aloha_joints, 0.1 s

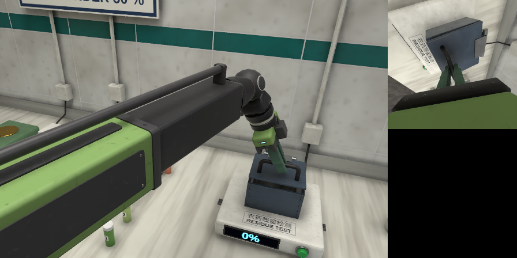R joints 63 227 -21 -72 78, 346 -776 200, -17 -43 -89, 69 -69 21, 12. Torso joints 726. Camera -127 -260 651, 78 -41 -47, -45 -89 3
[1.100, 0.227, -0.372, -1.257, 1.366, 0.11, 0.726]

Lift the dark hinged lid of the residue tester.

[1.039, 0.236, -0.595, -1.249, 1.495, 0.08, 0.726]
